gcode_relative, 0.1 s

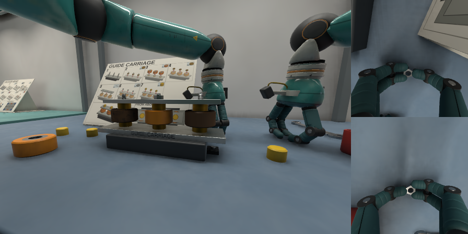R 550 -160 -1, 8 5 -100, 96 25 9, 7, tips 0 -13 128, 12 12 130, -12 11 130. L 554 19 -1, -1 -5 -100, 94 34 -3, 7, tips 0 13 129, 12 -11 130, -12 -12 131. Base. Camera 182 25 102, 95 27 -14, 27 -96 0

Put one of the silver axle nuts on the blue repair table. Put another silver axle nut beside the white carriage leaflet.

T1 G91 G1 X-0.1 Y0.0 Z0.4 A0.0 B0.0 C0.0 S5.3
T1 M100 (thumb) 0.0 -1.5 0.5
T1 M100 (index) 0.0 3.3 1.7
T1 M100 (middle) 0.0 1.9 0.7
T2 G91 G1 X0.1 Y-0.1 Z0.5 A0.0 B0.0 C0.0 S5.5
T2 M100 (thumb) 0.0 1.5 0.4
T2 M100 (index) 0.0 -1.5 0.5
T2 M100 (middle) 0.0 -1.5 0.5
